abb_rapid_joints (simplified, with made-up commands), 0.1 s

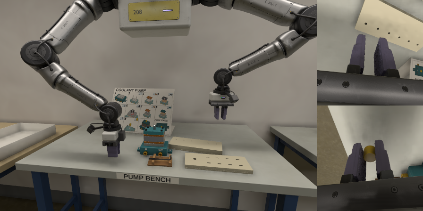R joints 36 32 -114 95 26 -56 3, 213 -154 910, 0 0 -100, -100 -7 0, 18. L joints 34 63 -124 129 3 -62 -74, 70 291 1040, 0 0 -100, 4 -100 0, 18. Torso joints 707. Base. Camera 817 111 1240, -97 -13 -21, -13 99 -1
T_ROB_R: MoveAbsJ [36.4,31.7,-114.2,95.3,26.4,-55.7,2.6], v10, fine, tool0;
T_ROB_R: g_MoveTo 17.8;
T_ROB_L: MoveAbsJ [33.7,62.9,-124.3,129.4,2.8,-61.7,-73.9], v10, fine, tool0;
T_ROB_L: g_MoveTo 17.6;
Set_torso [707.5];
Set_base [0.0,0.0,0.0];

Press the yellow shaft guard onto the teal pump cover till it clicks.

T_ROB_R: MoveAbsJ [36.5,31.2,-114.1,103.1,24.7,-63.1,7.5], v400, fine, tool0;
T_ROB_R: g_MoveTo 0.0;
T_ROB_L: MoveAbsJ [33.7,62.9,-124.3,129.3,2.8,-61.7,-73.9], v10, fine, tool0;
Set_base [0.0,0.1,0.0];
